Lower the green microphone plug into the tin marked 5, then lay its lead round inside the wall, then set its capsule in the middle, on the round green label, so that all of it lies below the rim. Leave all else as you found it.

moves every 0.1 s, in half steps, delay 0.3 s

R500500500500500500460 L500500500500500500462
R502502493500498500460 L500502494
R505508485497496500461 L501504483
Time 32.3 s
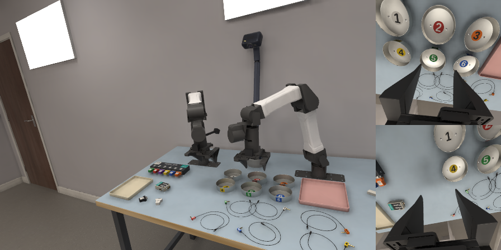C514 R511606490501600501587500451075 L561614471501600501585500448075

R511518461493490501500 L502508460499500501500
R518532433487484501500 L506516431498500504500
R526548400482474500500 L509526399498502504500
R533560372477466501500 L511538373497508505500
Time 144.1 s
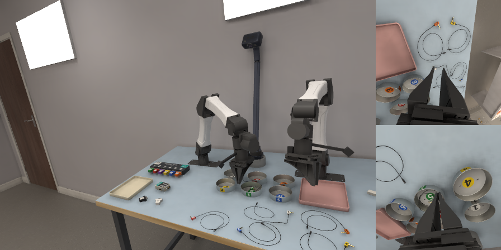C514 R541626465503600494425506566004 L594609418484597480425475438019

R481524469506506500500
R487518482
hold
hold
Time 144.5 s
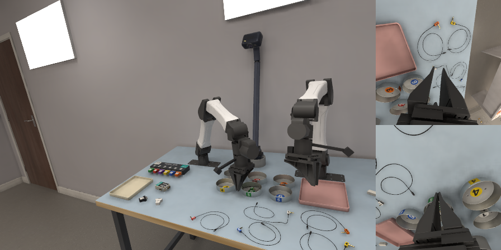C514 R538629458503600495429506570004 L594609418484597480425475438019

hold
R490514501504504499500
R483522505506510500500
R481528506506512500500
R484536506506512500500
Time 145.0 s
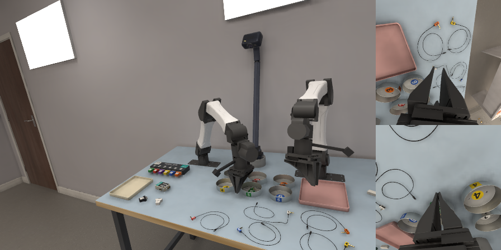C514 R537630457503600495430505571004 L594609418484597480425475438019

R490544506
R494550505
R496554501503506500500
R497554500
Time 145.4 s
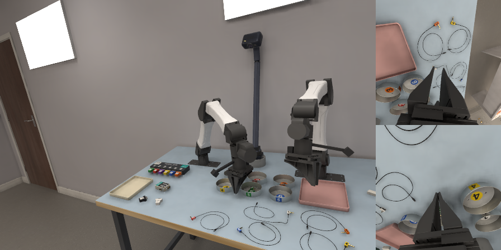C514 R535631457502600496432504573004 L594609418484597480425475438019

R497550500
R497542500
R497534500
hold
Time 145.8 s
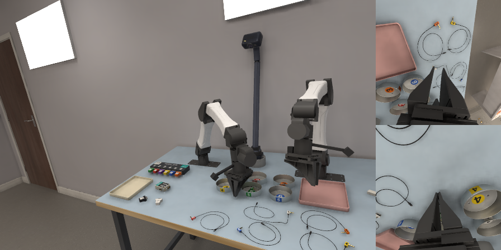C514 R535636458502600497433504574004 L594609418484597480425475438019

hold
R496522501
R496522501503504500515
hold
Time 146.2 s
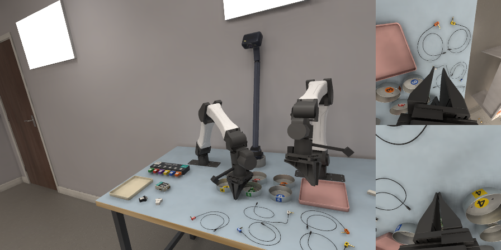C514 R535638458502600496433504574004 L594609418484597480425475438019

hold
hold
R492520509
R491504511
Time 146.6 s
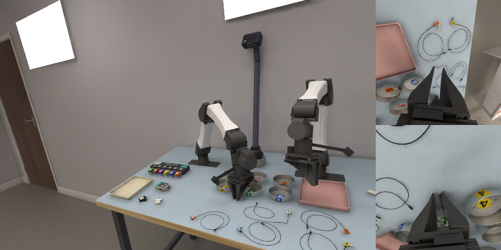C514 R535638457503600495433506574019 L594609418484597480425475438019

R491484511506508500500
R490460509506534500500
R490438509506564498500
R493432504503596495500
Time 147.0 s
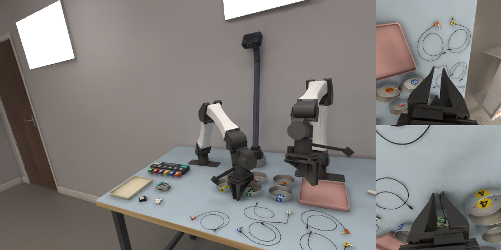C514 R535638457503600495433506574019 L594609418484597480425475438019

R493444507503620495500
R489472518507636493500
R487496528515644492500
R485508529516648491500
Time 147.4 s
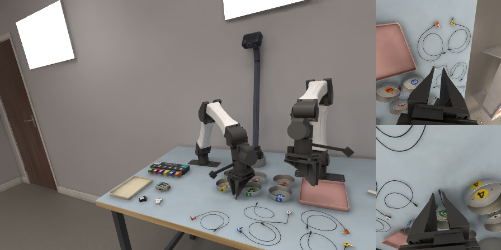C514 R535629455504600492452509587019 L594609418484597480425475438019

R487506525513650491500
R489502521510652491500
R492502518508652491500
R493506517508652491500
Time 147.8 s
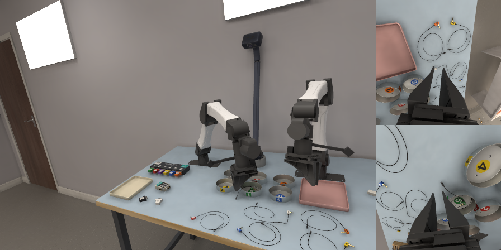C514 R534625456504600491509508599019 L594609418484597480425475438019

R495510515506650492500
R496514511506650492500
R498516507506650492500
R499518501503650492500
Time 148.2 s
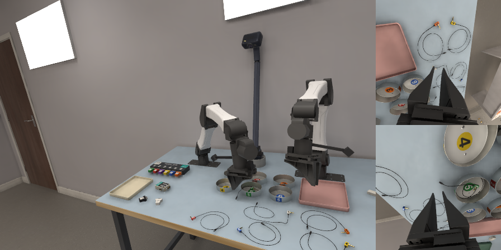C514 R533624457504599490568505573019 L594609418484597480425475438019

R499520499503650492500
R497524497502648490500
R499528499501644492500
R499522496498632491500
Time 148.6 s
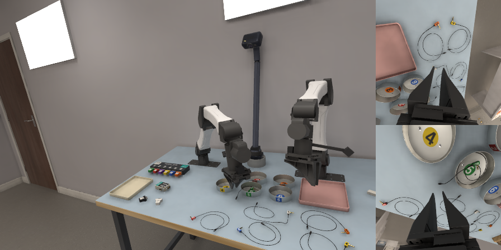C514 R532625458502599490598499518019 L594609418484597480425475438019

R502506487493618493500
R503490479488594495500
R503482473486570496500
R501482477487548498500
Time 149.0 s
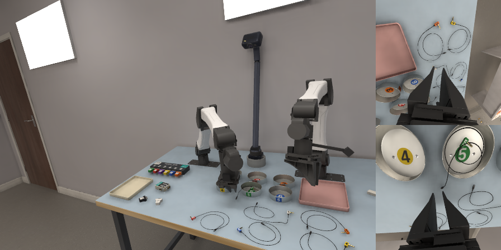C514 R532632461500600496591498458019 L594609418484597480425475438019

R498484483
hold
hold
hold
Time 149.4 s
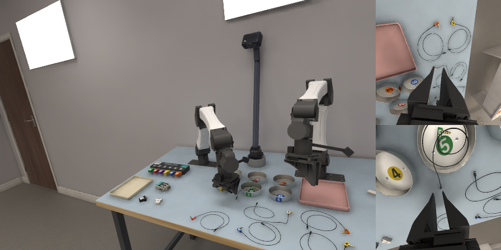C514 R533632459500600493573495432019 L594609418484597480425475438019

R496492496503506495504
R499498499512506487500
R501502499523510477500
R506508498530512471500
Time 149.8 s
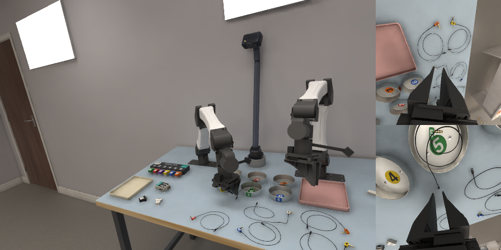C514 R533632458500600493570495429019 L594609418484597480425475438019

R508522506536512471500
R509528516537510473500
R510530520533508477500
R510530520524504482500
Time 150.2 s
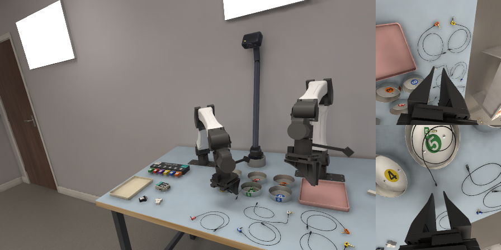C514 R532631456507600497567493426023 L594609418484597480425475438019

R508534515516502485500
R505538512512500489500
R502540509
R501542507
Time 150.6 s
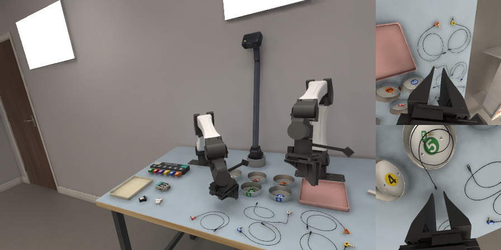C514 R533635457516598510564497423023 L594609418484597480425475438019

hold
R500530506
R500524503504500496500
hold
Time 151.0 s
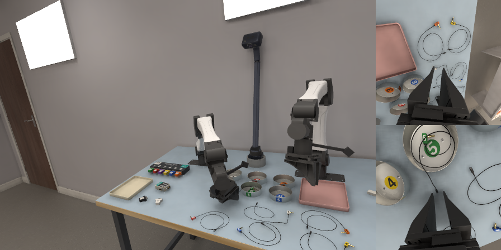C514 R534637458519597512564497423023 L594609418484597480425475438019

hold
R508504503499502499500
R515488502493502498500
R517486501
R514486501
R513486499
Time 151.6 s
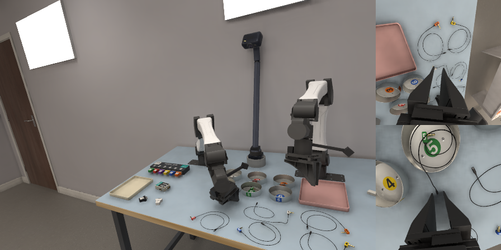C514 R534638458519597512564497423023 L594609418484597480425475438019

hold
hold
R515488502
R518488505
R519488507
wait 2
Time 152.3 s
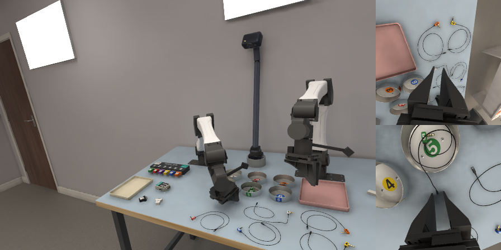C514 R534638458519598511563496422023 L594609418484597480425475438019

hold
hold
R514488504499500499483
hold
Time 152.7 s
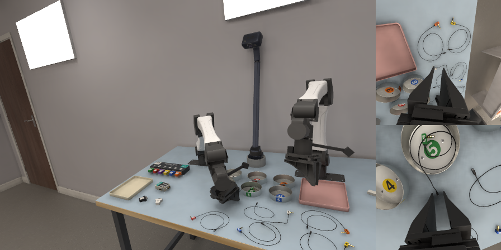C514 R535638459519598510563496422023 L594609418484597480425475438019

hold
R511488501497502497497
hold
hold
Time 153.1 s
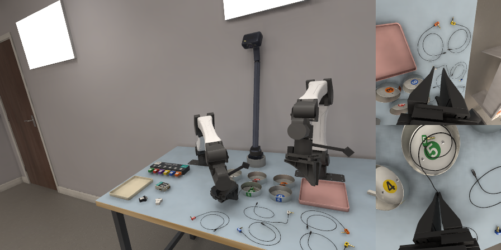C514 R536638459519598510563496423004 L594609418484597480425475438019

R508482501497500500507
R510476502
R511466504497498503500
R512454505497496505500
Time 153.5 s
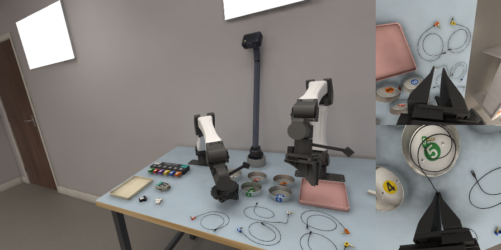C514 R536638459519598510563496423004 L594609418484597480425475438019

R514444507495494510500
R514438507491490511500
R516438515488484513500
R517442525486476515500
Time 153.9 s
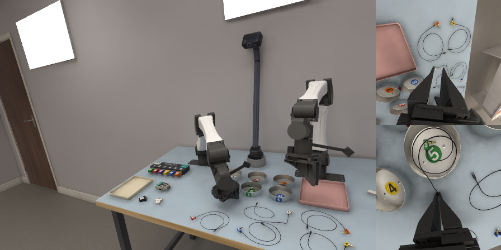C514 R537636460517598512565498424004 L594609418484597480425475438019

R518450529484456515500
R516462536482432516500
R514476541482406516500
R510486539481386517500
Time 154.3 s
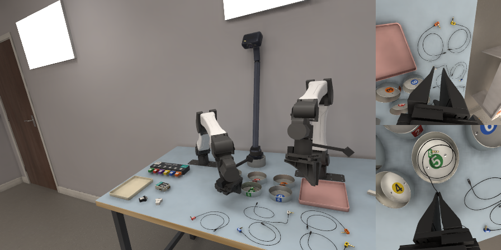C514 R540630462512599508571497429004 L594609418484597480425475438019

R509488535478372514500
R507486526474362510500
R509482516471354504500
R512480508469350498500
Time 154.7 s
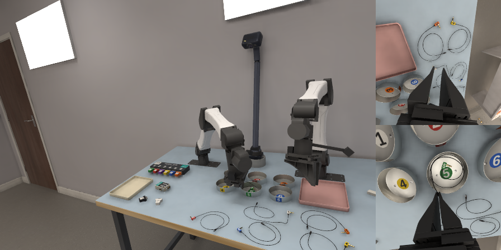C514 R544629468503600505594499465004 L594609418484597480425475438019

R517482501469346492500
R523486496472346490500
R528492489474346486500
R533498486477346483500
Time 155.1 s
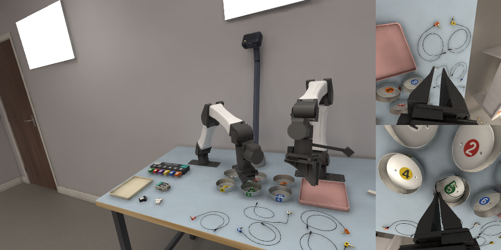C514 R547629473502600497596499528004 L594609418484597480425475438019

R539504484481350479500
R542506484484354479500
R544508480489360478500
R545508482490370480500
